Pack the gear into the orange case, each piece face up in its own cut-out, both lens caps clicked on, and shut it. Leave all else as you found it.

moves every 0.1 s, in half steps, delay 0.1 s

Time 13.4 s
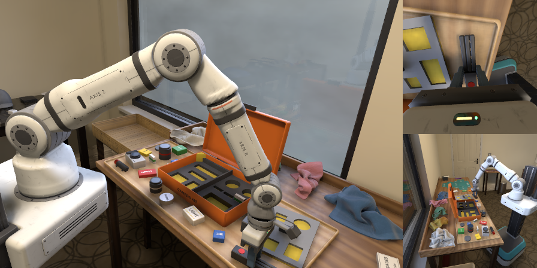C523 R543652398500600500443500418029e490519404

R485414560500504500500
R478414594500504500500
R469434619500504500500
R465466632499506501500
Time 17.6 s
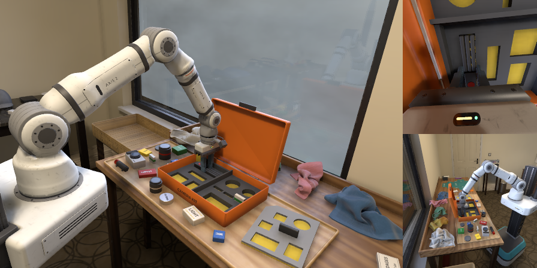C523 R512651516500600500428500431029e469522475

hold
hold
hold
R500484500
R500466497
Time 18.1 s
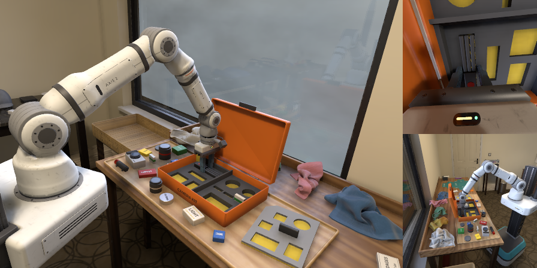C523 R512651516500600500428500431036e469522475

R498438487500502500500
R496422472500502500518
R490436434500504500500
R486464397500508500500
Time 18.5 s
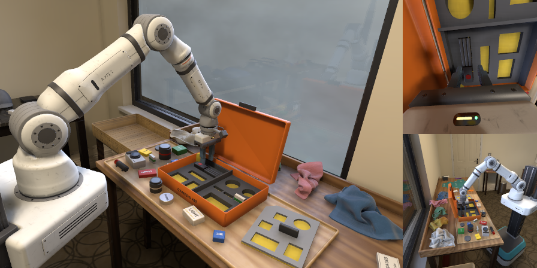C523 R511638512500600500427500431036e466513471

R485486372499510501500
R482496361499508501500
R479500358500508500500
R479500358500510500500
